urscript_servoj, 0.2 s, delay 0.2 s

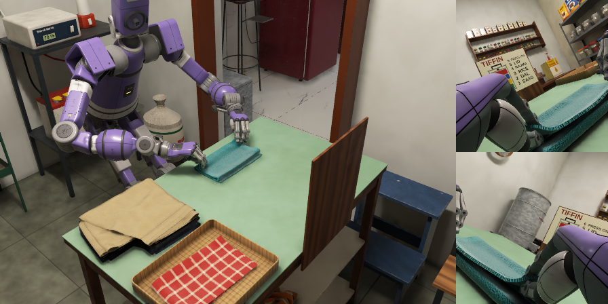R joints 70 51 -56 103 19 -11 50, 606 -106 842, 47 47 -75, 69 33 65, 0, tips 17 37 123, 21 49 125, 4 45 124, -12 47 122. L joints 52 37 -28 104 52 -25 0, 604 101 840, 48 -46 -75, -70 32 -64, 0, tips 15 -35 124, 21 -49 125, 3 -45 124, -13 -47 121. Torso joints 348. Base. Camera 1595 -1064 1766, -56 62 -54, 75 66 -2
servoj([1.2140, 0.8951, -0.9846, 1.7914, 0.3344, -0.1865, 0.8696]) # right
rq_move(255) # right
set_thumb([0.017, 0.037, 0.123]) # right
set_index([0.021, 0.049, 0.125]) # right
set_middle([0.004, 0.045, 0.124]) # right
set_ring([-0.012, 0.047, 0.122]) # right
servoj([0.9057, 0.6424, -0.4896, 1.8069, 0.9012, -0.4322, 0.0064]) # left
rq_move(255) # left
set_thumb([0.015, -0.035, 0.124]) # left
set_index([0.021, -0.049, 0.125]) # left
set_middle([0.003, -0.045, 0.124]) # left
set_ring([-0.013, -0.047, 0.121]) # left
set_torso([0.348])
set_base([0.000, 0.000, 0.0000])

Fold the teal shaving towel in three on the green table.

servoj([1.2191, 0.8982, -0.9861, 1.7965, 0.3383, -0.1911, 0.8708]) # right
rq_move(229) # right
set_thumb([0.015, 0.028, 0.124]) # right
set_index([0.021, 0.064, 0.126]) # right
set_middle([0.004, 0.061, 0.126]) # right
set_ring([-0.013, 0.070, 0.124]) # right
servoj([0.9074, 0.6425, -0.4843, 1.8147, 0.8963, -0.4430, 0.0137]) # left
rq_move(229) # left
set_thumb([0.015, -0.028, 0.124]) # left
set_index([0.021, -0.064, 0.126]) # left
set_middle([0.003, -0.062, 0.125]) # left
set_ring([-0.014, -0.065, 0.122]) # left
